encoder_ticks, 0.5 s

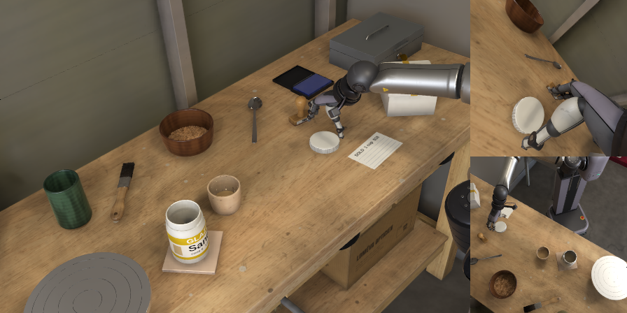R joints 70 128 97 95 83 46 -149, 223 -651 942, 0 0 -100, 58 -82 0, 81, tips 12 -14 101, 18 89 104, 3 93 103, -11 94 100. Torso joints 738. Camera 419 375 1724, 2 -77 -64, -100 4 -9
2847,3503,3148,3133,2991,2575,350,81,12,-14,101,18,89,104,3,93,103,-11,94,100,738

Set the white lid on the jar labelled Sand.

2839,3489,3091,3131,2968,2515,380,81,12,-13,102,18,93,102,3,93,103,-11,94,100,738
